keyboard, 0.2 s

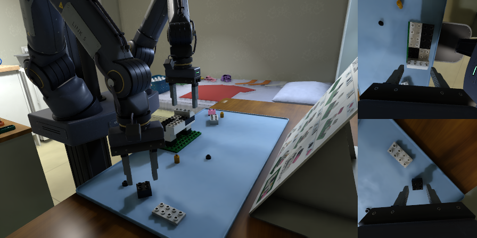R -103 295 445, 0 100 0, -97 0 -26, 45. L 5 222 762, 0 100 0, -85 0 53, 71. Base. Camera 346, -2 34 94, 100 7 0

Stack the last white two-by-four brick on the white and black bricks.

L> d11 r4 w11 q2 x25
